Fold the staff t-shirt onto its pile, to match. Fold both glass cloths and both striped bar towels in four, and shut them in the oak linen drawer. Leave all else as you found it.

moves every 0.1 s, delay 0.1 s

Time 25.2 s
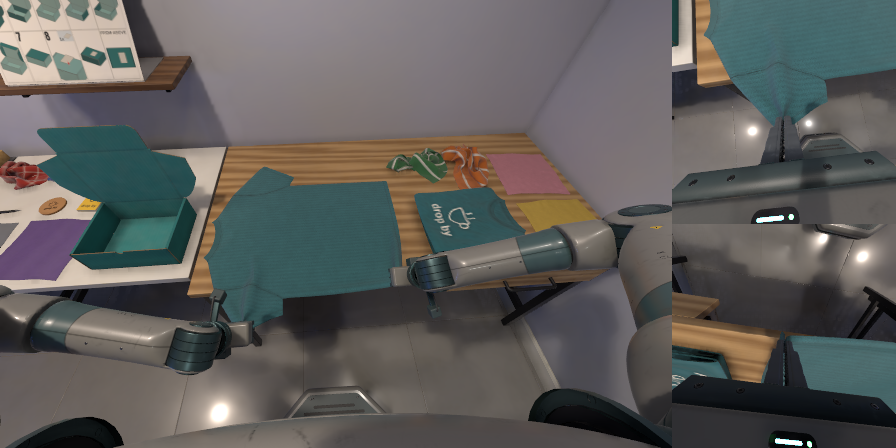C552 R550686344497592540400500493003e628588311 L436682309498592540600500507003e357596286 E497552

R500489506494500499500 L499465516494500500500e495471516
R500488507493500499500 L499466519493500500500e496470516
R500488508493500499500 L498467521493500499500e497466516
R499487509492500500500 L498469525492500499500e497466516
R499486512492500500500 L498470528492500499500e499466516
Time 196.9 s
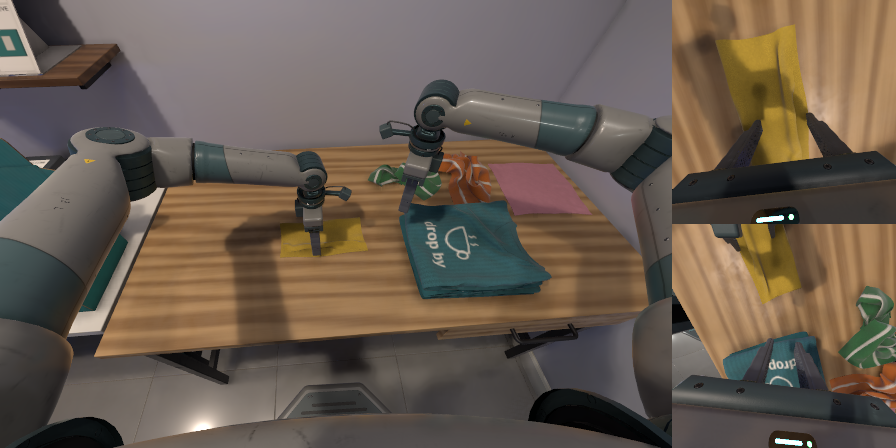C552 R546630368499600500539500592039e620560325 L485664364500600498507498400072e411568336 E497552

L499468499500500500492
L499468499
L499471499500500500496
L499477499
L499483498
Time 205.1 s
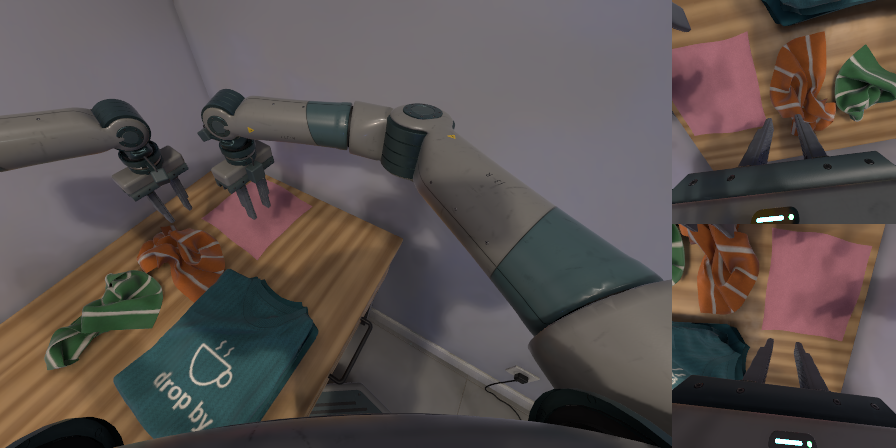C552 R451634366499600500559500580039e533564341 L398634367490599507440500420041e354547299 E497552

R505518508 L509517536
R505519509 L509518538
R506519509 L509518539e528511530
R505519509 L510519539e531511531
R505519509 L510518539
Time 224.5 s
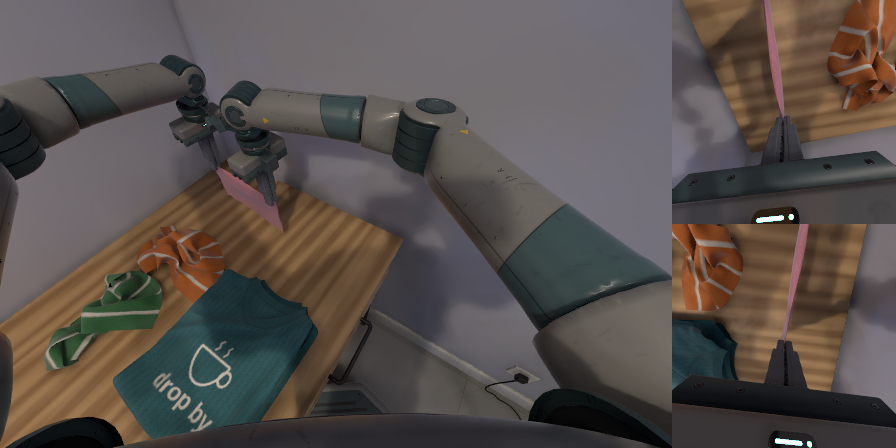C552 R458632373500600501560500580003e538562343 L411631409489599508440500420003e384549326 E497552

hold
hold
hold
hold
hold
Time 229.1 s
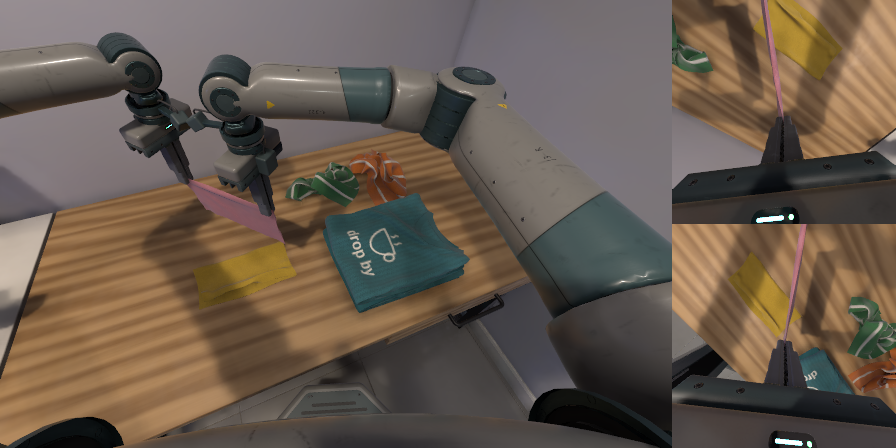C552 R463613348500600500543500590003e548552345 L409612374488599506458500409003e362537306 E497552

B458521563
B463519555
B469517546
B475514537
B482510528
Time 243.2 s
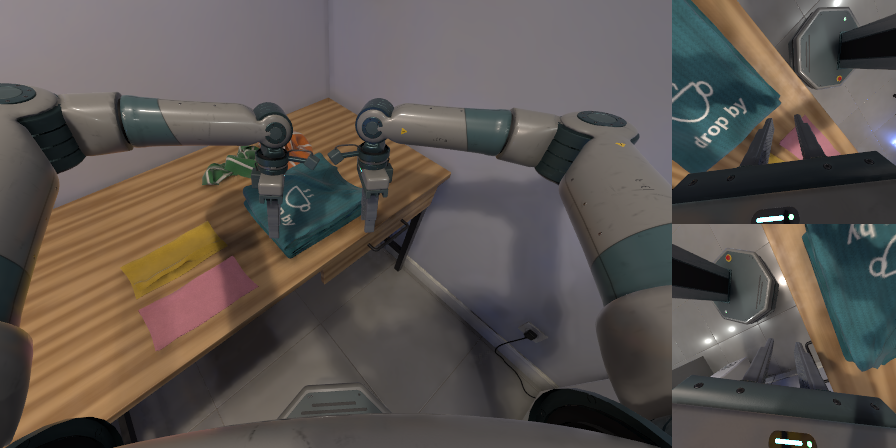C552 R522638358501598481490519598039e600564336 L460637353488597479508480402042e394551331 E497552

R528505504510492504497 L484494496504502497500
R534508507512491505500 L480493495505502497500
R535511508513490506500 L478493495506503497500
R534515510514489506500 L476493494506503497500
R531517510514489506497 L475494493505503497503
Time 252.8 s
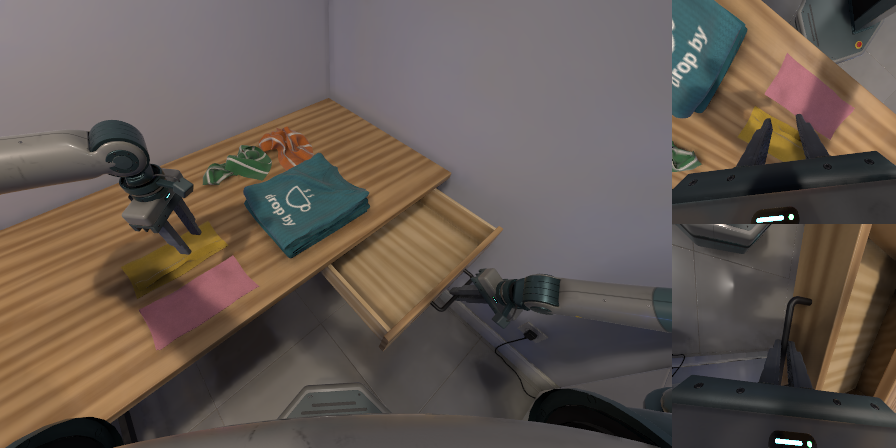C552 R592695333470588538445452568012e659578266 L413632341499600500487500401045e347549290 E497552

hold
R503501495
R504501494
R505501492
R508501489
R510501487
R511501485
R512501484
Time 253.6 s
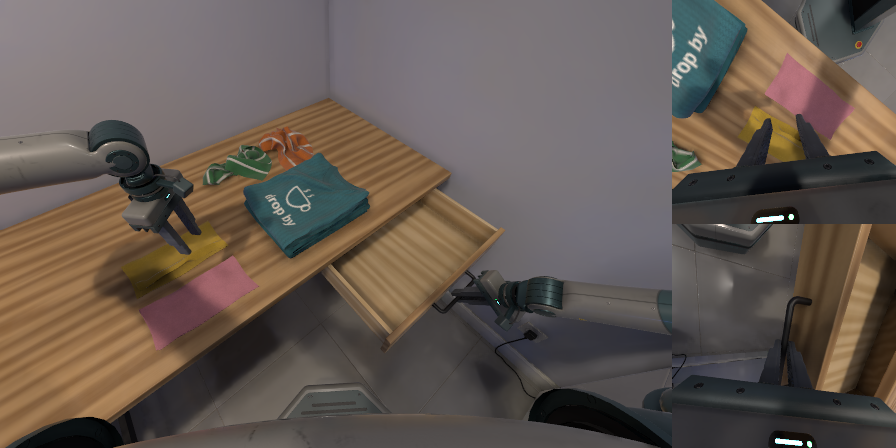C552 R594695331470588538445452568012e660577264 L413632341499600500487500401045e347549290 E497552

R511501485
R511501485
R509501487
R508501489
hold
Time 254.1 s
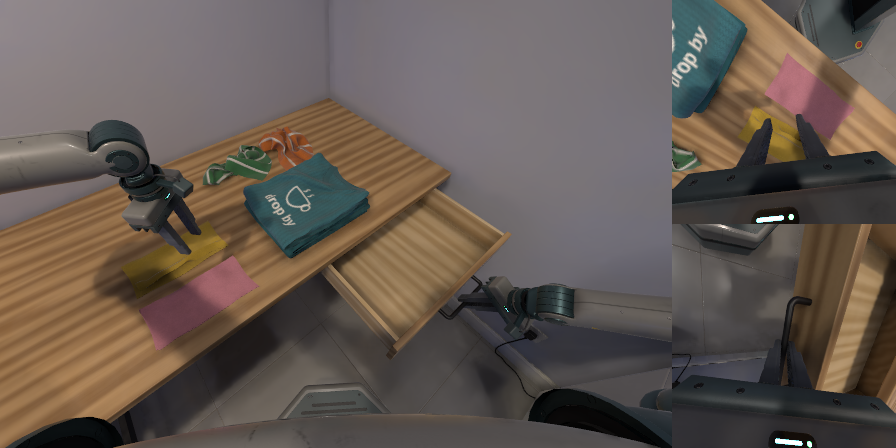C552 R597695327470588538445452568012e661575261 L413632341499600500487500401045e347549290 E497552

hold
hold
R502501496499501500518
R501501498
R499500500
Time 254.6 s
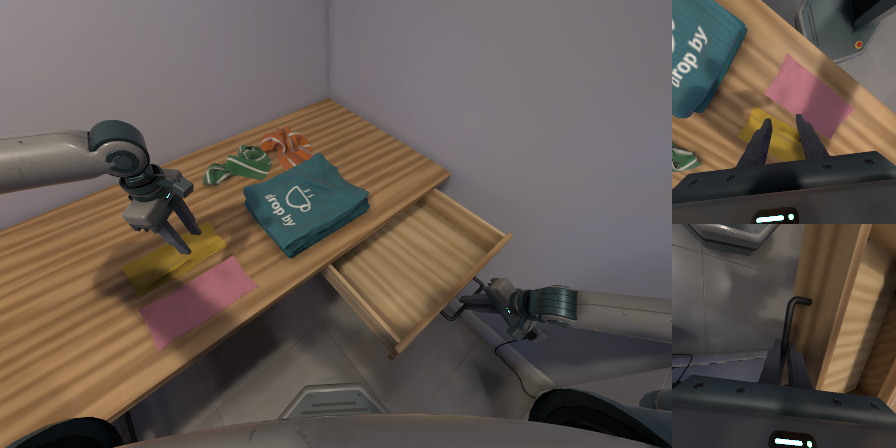C552 R598696326470588537445452568030e661575261 L413632341499600500487500401045e347549290 E497552

hold
hold
hold
hold
hold
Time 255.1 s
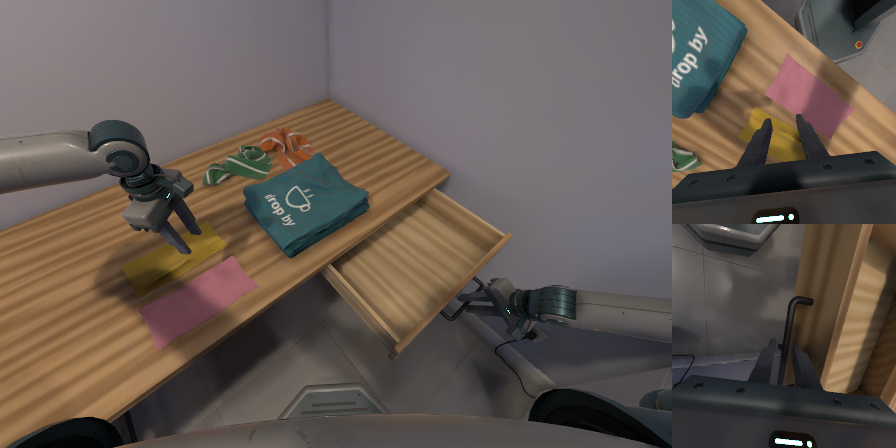C552 R597696326470588537445452569030e661575261 L413632342499600500487500401045e347549290 E497552

hold
hold
hold
R498499499
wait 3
R501496497 L497500500500502500500
R503492495 L494501502500505500503
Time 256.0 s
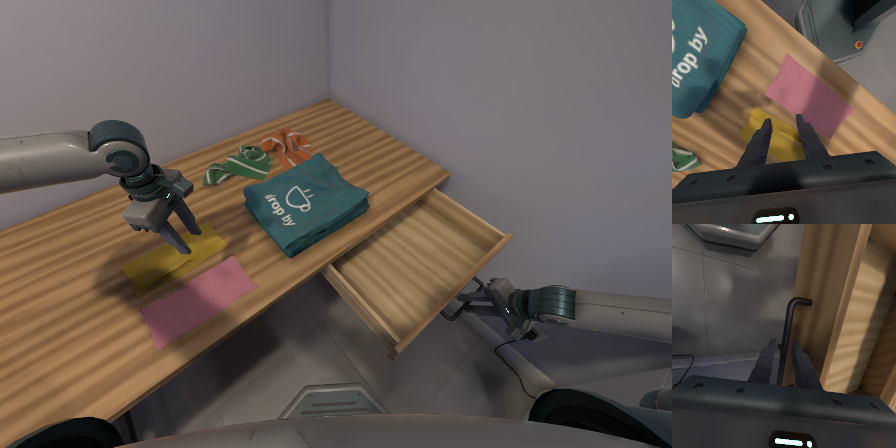C552 R597696326470588537445452569030e661575261 L413632342499600500487500401045e347549290 E497552

R506485492 L489504504500509500500
R507479490 L485506506500513500500
R508473488 L481509507500515500500
R509468489499500499500 L479510508500517500500
R511464491496502497500 L476512509500517500500
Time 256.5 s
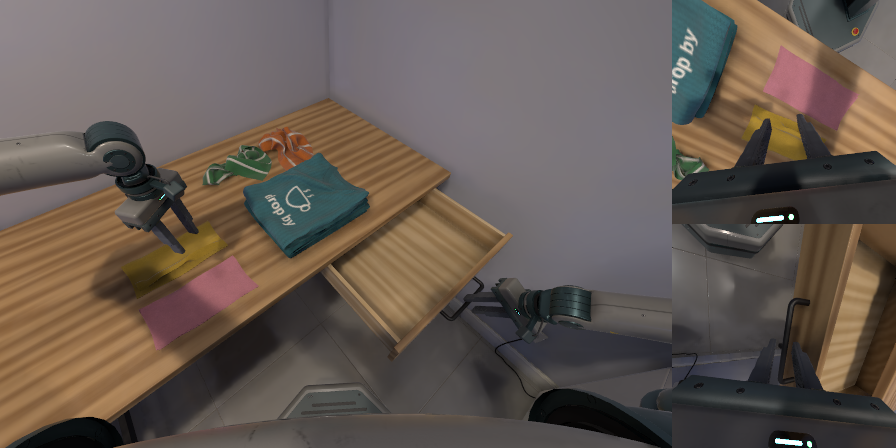C552 R600688323470588537445452569030e663566255 L407635344499600500471500404048e346550288 E497552

R513461494492504496500 L474514510500516500503e496503495
R515459497491505495500 L472516510500516500500e496503494
R516457499490504495500 L472517510501516500500e497504495
R518457501490504495500 L473518509501516500500
R518457504490505495503 L475518509501515500500
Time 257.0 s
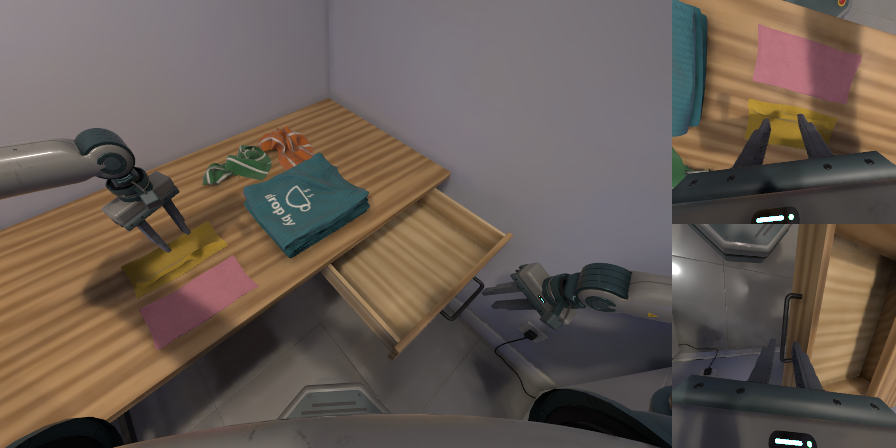C552 R607670321478594528447465577030e665556249 L396642349500600500447499415051e344552285 E497552

R517459507490507495500 L478517508500513500500
R517460510490509495500 L481517507500512500500
R518462513490511495500 L484516506500510500500
R519464515491513495504 L485516506501508500503
R521465517491514495500 L487516505501507500500
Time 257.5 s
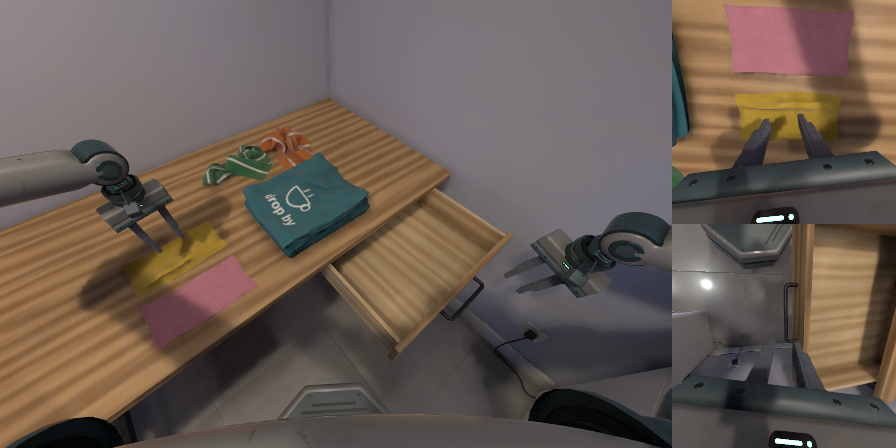C552 R615652325488598515455481587037e665553249 L387650353500600499432500427051e344555285 E497552

R521467519491515494500 L488515504501506500500
R521469521491514495500 L490514504501506501500
R519472521492513495503 L492513503500506501500
R516478517494510496500 L495511502500505500500
R512485512495507497500e497502519 L497507501
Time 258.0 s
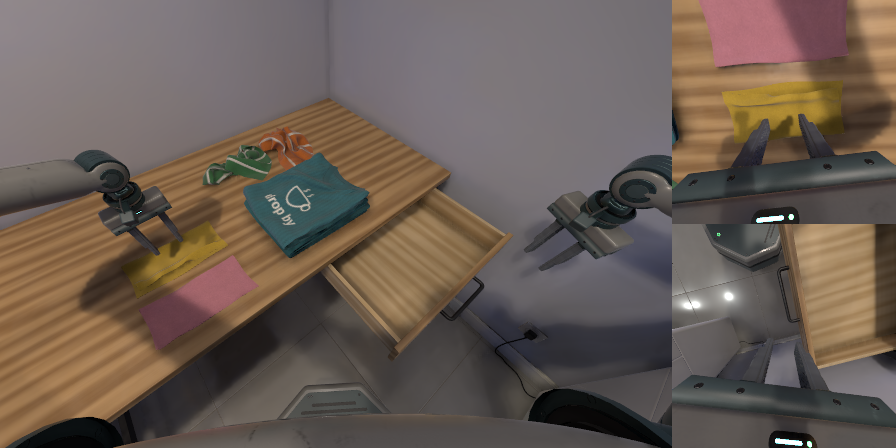C552 R624638334497600503474496597040e664556258 L382657355499600500425499434054e345558286 E497552

R507492507 L498503500501502500500
R503495503499502499500
R500498500 L500500499
L500500499500500500500
hold
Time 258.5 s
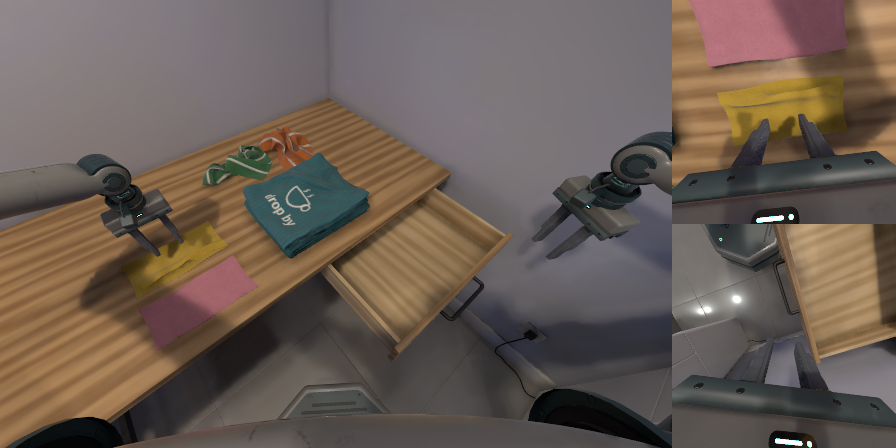C552 R627636337499600500479500598040e663556260 L382658355500600500423500436054e345558286 E497552

hold
L500501498
L500502498
L500506496
L501509496
L501512496
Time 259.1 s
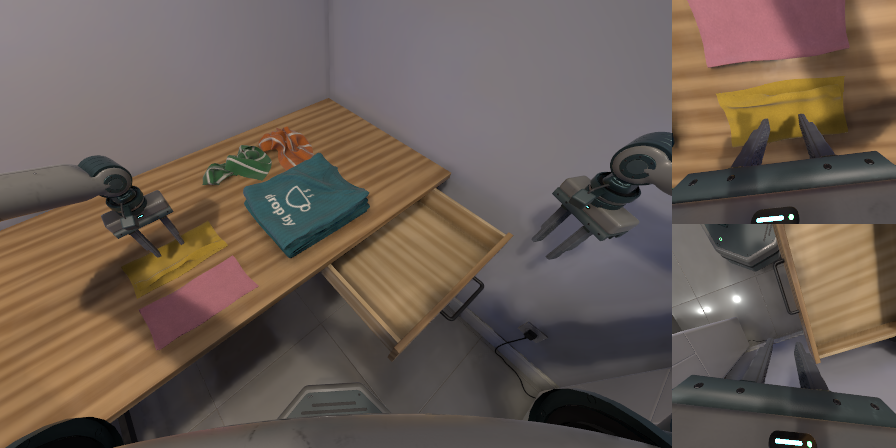C552 R626636337499600500479500598040e663556260 L382660355500600500424500436054e345559286 E497552

L501512497
L500513497
L500513498e504502507
L500513499e504502507
L500511500500500500500e504505506
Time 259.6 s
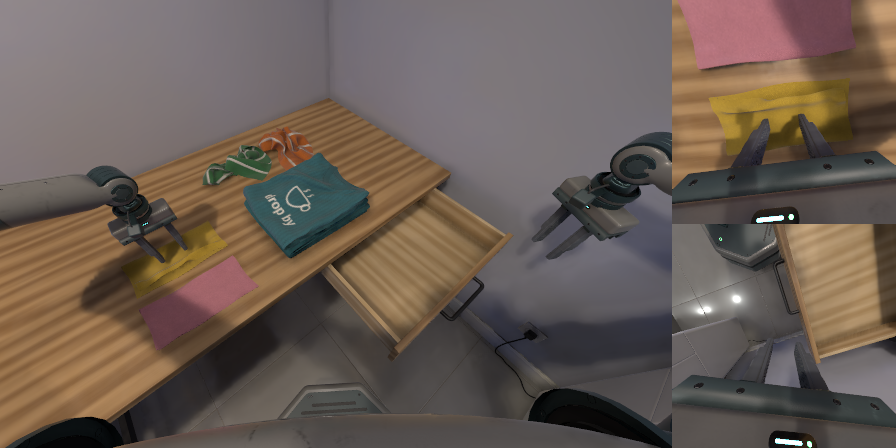C552 R626636337499600500479500598040e663556260 L382666354500600500424500436054e346561287 E497552

L499509499e503506504
L499506499
L500504499
hold
hold
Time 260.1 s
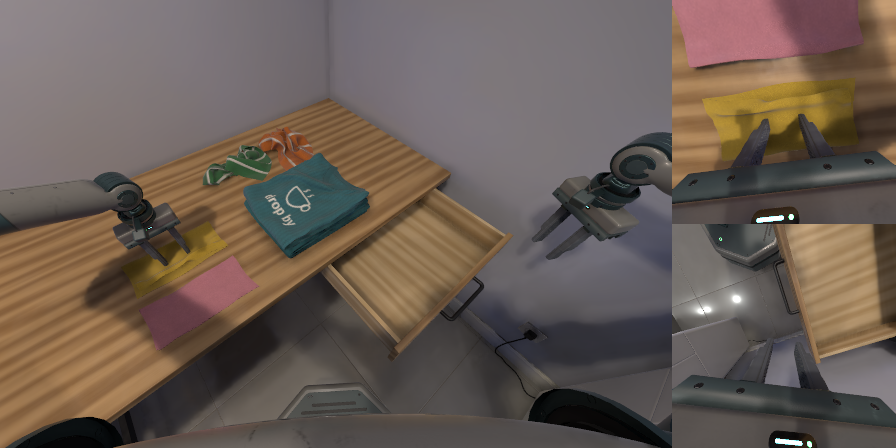C552 R626636337499600500479500598040e663556261 L382669354500600500424500436054e346562288 E497552

hold
L500501498500500500495
L500501498500500500490
L500501498
L501501497500500500490
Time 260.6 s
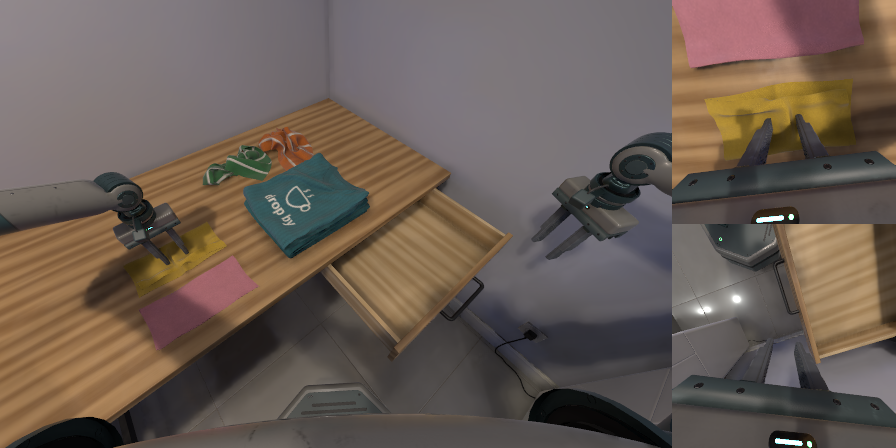C552 R626636337499600500479500598040e663556261 L382669354500600500424500435044e346562288 E497552

hold
L501501497500500500494
L501501497
L501501497499500499493
hold
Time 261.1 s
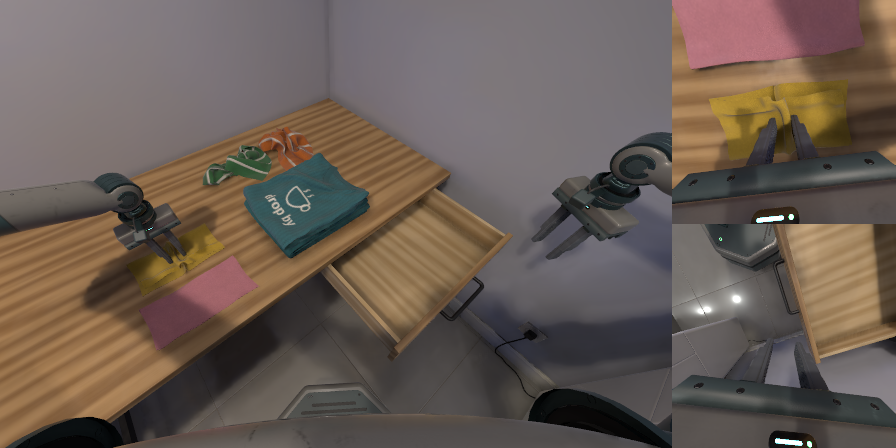C552 R626636337499600500479500598040e663556261 L383669354500600500424500435021e346562287 E497552

L501501497500500500493
L501501497500500500500
L501501496500500500495
hold
L500500497500500500495
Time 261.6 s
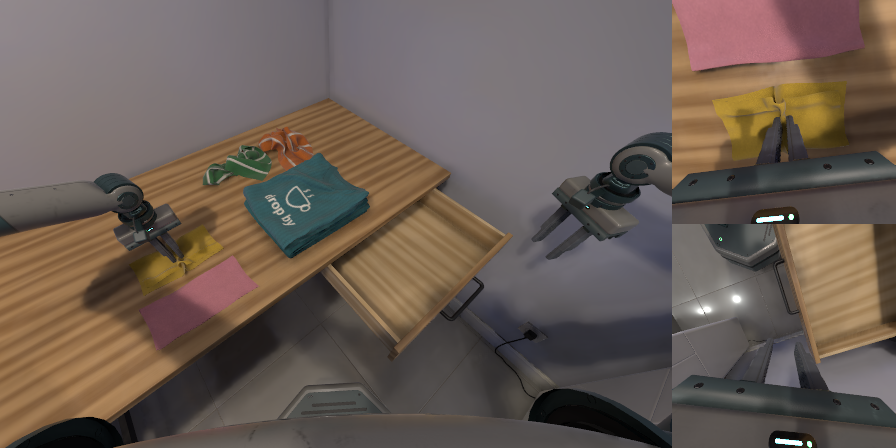C552 R626636337499600500479500598040e663556261 L383669353500600500424500435010e346562287 E497552

L500500497500500500495
hold
hold
hold
L500500498
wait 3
L500497499
L501494498
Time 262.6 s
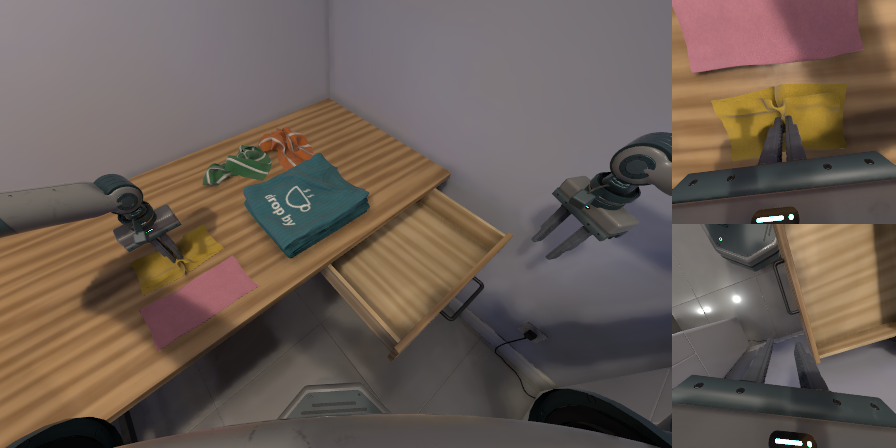C552 R626636337499600500479500598040e663556260 L383669353500600500424500435007e346562287 E497552

L501488498
L501482498
L501478498
L501476498
L502477498
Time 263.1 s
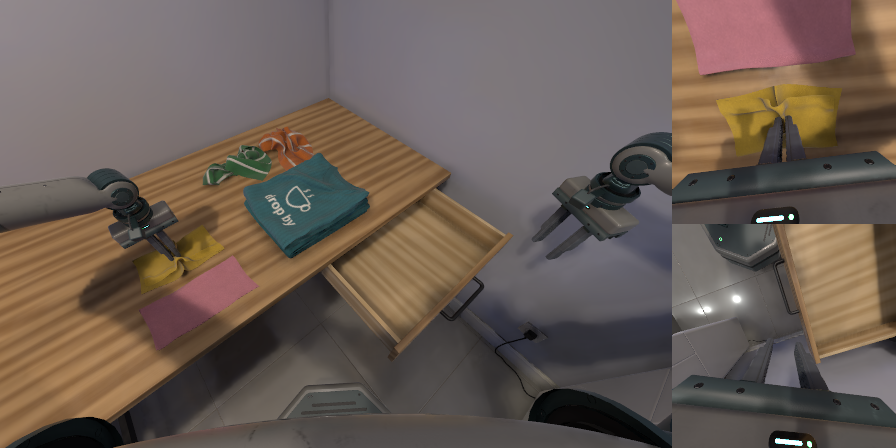C552 R626636337499600500479500598040e663556260 L384663352500600500424500435007e344559285 E497552

L501478498
L501482498
L500487498
L500493498
hold
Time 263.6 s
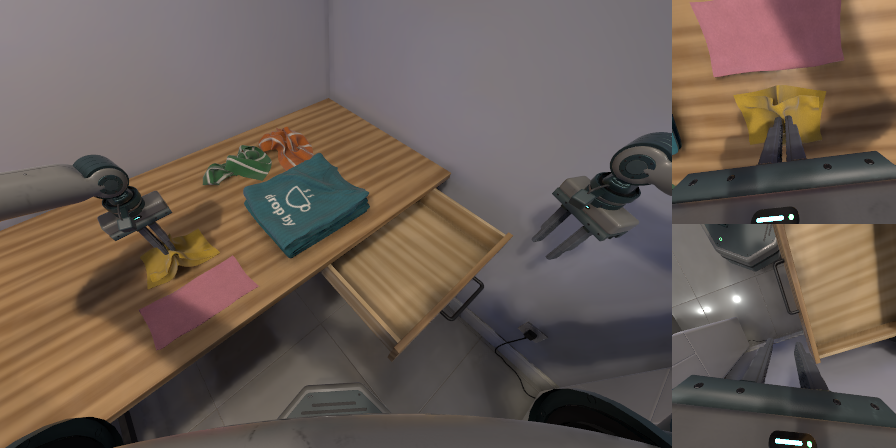C552 R626636337499600500479500598040e663556260 L384655351500600500424500435007e343557283 E497552

hold
hold
hold
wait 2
L500495499
L500490499
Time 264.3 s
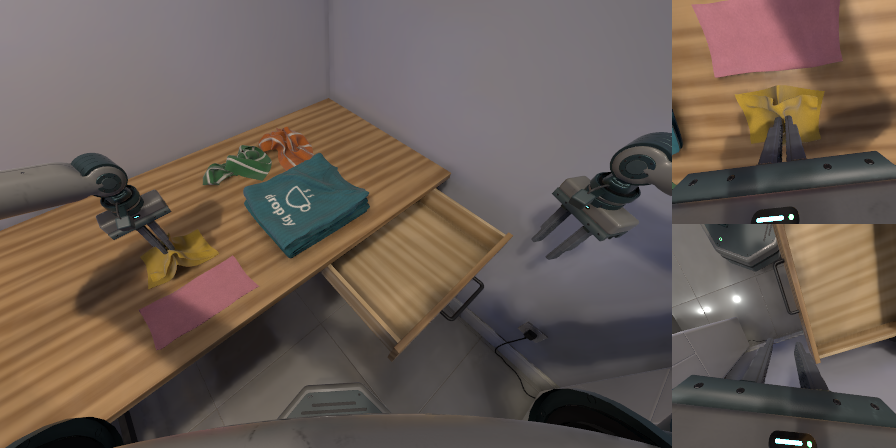C552 R626636337499600500479500598040e663556260 L384655351500600500424500435007e343557283 E497552

L501483499
L502478498e500490501
L504474497
L504472496
L506473496
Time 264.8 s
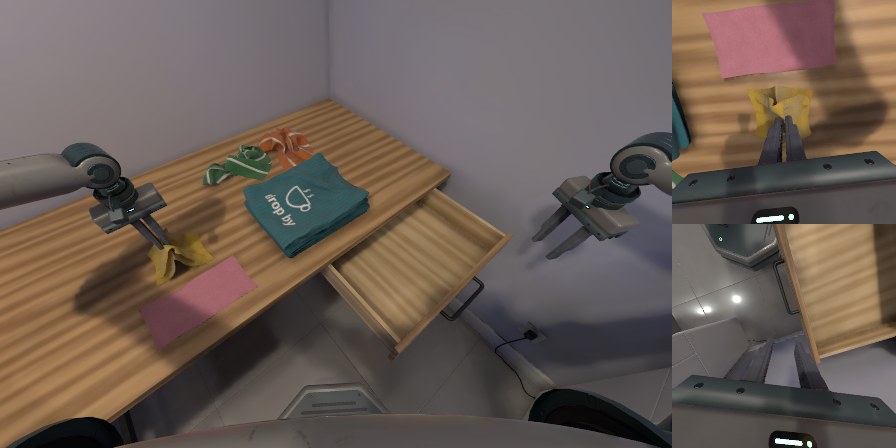C552 R626636337499600500479500598040e663556260 L385646351500600500424500435007e342553281 E497552

L507474496499500500500
L510476497
L514478496
L518479496
L522480496
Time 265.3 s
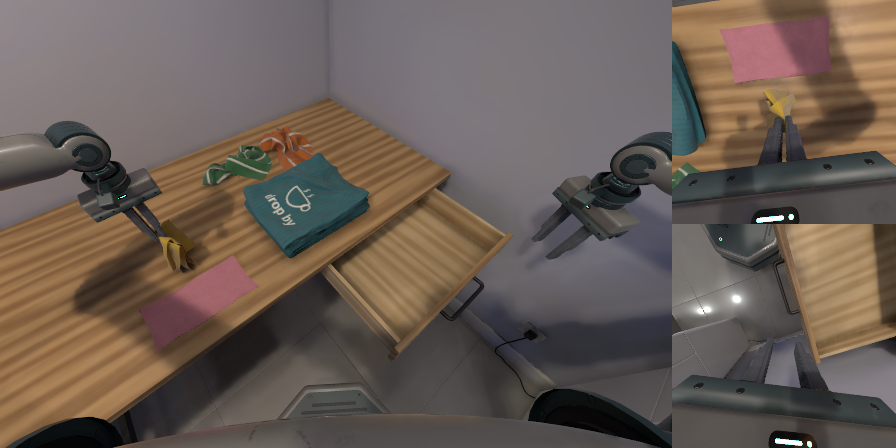C552 R626636337499600500479500598040e663556260 L389636350500600500424500435007e342549281 E497552

L524482497
L524485497
L520489497
L515492497e505494509
L508496498
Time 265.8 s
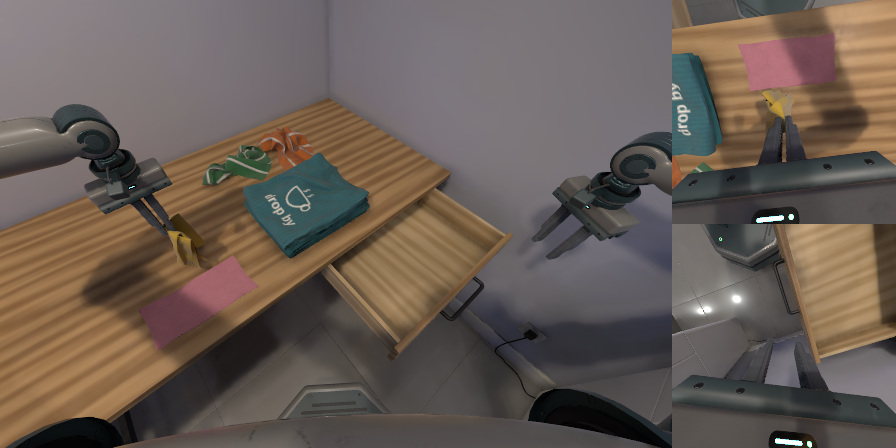C552 R626636337499600500479500598040e663556260 L399629348500600500424499435007e344547285 E497552

hold
hold
hold
hold
L500499499
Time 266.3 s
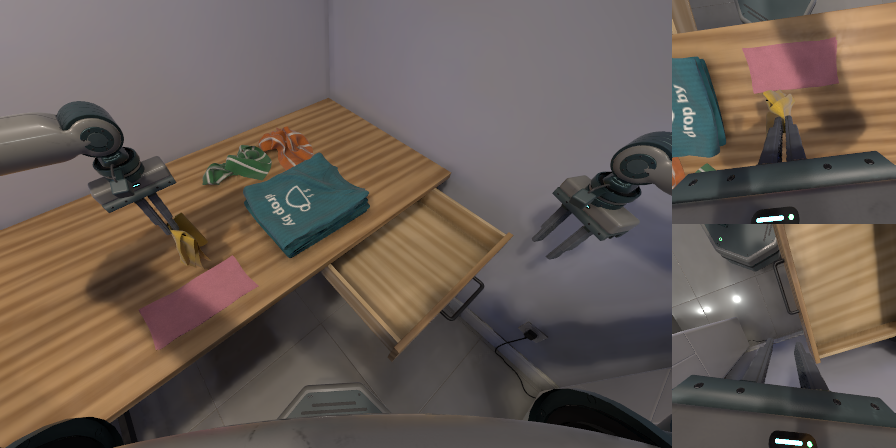C552 R626636337499600500479500598040e663556260 L401628348500600499424499435007e345546286 E497552

hold
hold
hold
hold
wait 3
L506498497
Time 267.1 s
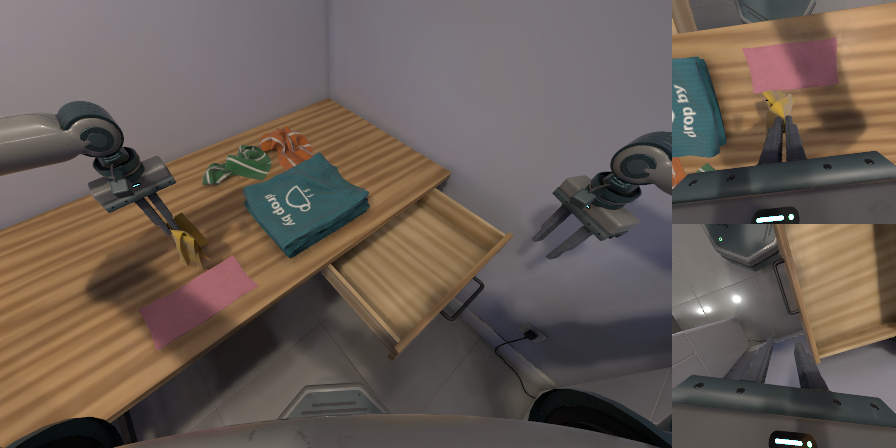C552 R626636337499600500479500598040e663556260 L401628348500600499424500435007e345546286 E497552

L513497494
L526495491
L536493488
L545492486500501500500
L549492485e517495527
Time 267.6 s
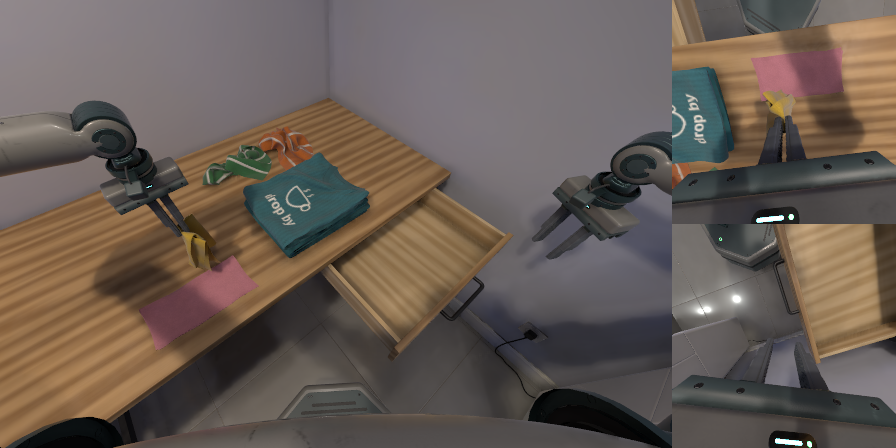C552 R626636337499600500479500598040e663556260 L413626345500600500424500436007e348546291 E497552

L551493486e521493531
L551494487e524493533
L551495489e526495534
L551496490500501499500e530495535
L551496492e533498536
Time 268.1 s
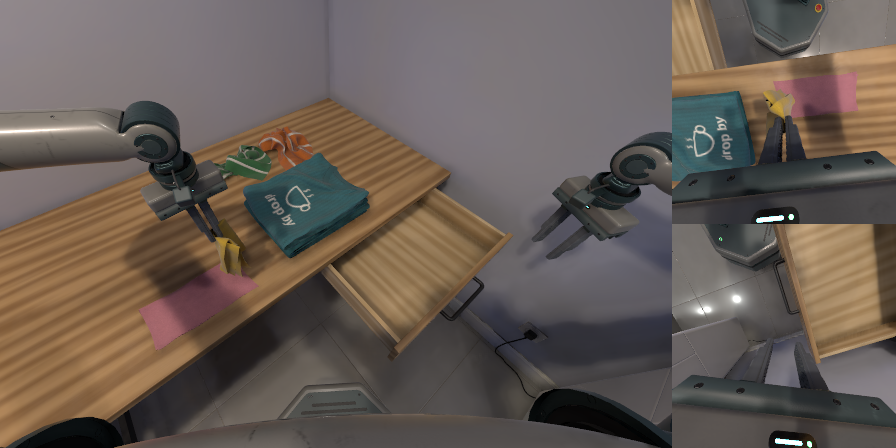C552 R626636337499600500479500598040e663556260 L435624339499600500423499436007e359543306 E497552

L551497494e535499536
L550498495e540498536
L550499497
L550499498
L551500499
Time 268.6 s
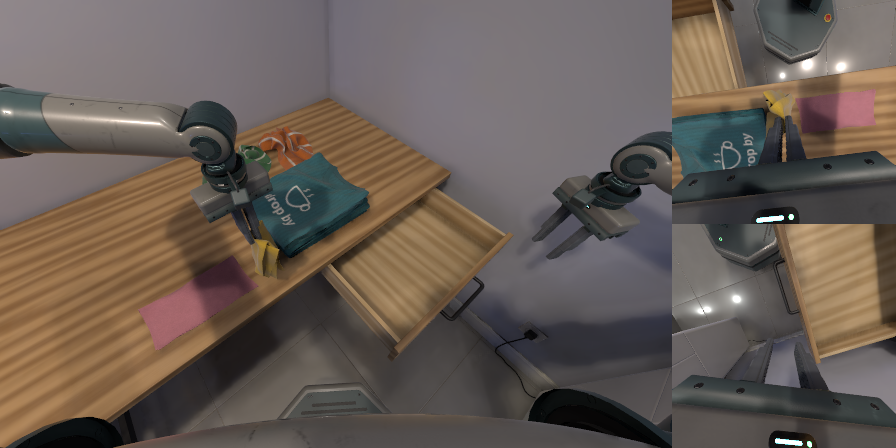C552 R626635337499600500479500598040e663556260 L458623337500600500423500437007e376541321 E497552

L552501500
L554502501
L555503502
L555504503e555504525
L554505505e553504521
